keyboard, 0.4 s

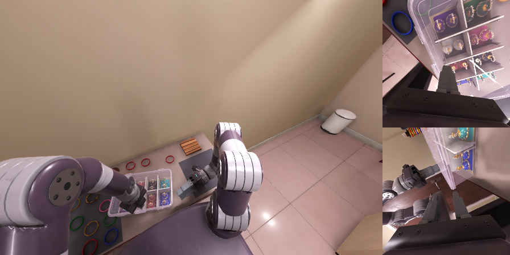R -51 658 216, -82 18 -54, 27 96 -8, 33. L -238 672 175, 0 100 0, 36 0 93, 0. Base. Camera 1619, 0 70 72, 100 0 0

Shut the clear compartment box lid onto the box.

R> w1 L> a6 r21 w2 z40
